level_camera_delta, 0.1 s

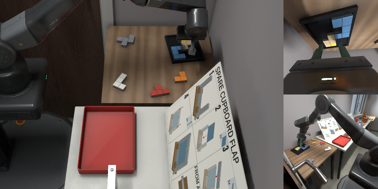R 208 977 1079, -2 85 52, -100 0 -3, 53. Base. Camera 1033, 2 78 63, 100 -2 0

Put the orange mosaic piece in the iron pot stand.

R488495465487533502481 B500500500
